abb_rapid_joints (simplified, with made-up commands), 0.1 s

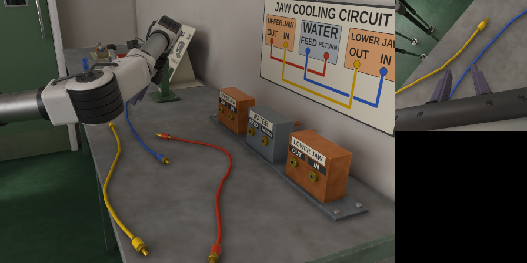R joints 18 96 -78 85 -56 100 -82, 653 280 1004, -44 18 -88, 39 92 -1, 36. Torso joints 599. Base. Camera 693 -759 1334, 12 91 -39, 99 -14 -1
MoveAbsJ [17.5,95.9,-78.3,85.4,-56.4,100.1,-82.2], v10, fine, tool0;
g_MoveTo 36.0;
Set_torso [598.8];
Set_base [0.0,0.0,0.0];

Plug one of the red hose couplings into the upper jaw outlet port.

MoveAbsJ [15.7,91.8,-80.2,75.8,-57.3,100.0,-86.3], v400, fine, tool0;
